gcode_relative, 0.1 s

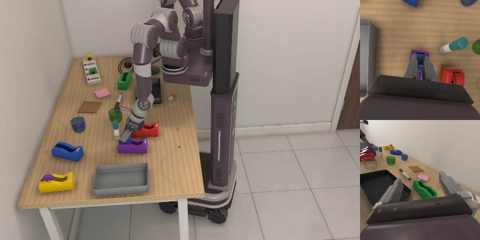R 351 -136 933, 51 86 -7, 79 -44 42, 94. L 217 487 854, 50 12 -86, 22 -97 -1, 18. Base. Camera -433 1664 1895, 25 -77 -59, -96 -28 -4

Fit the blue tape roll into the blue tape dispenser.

T2 G91 G1 X0.3 Y0.3 Z4.1 A0.0 B0.0 C0.0 S0.0
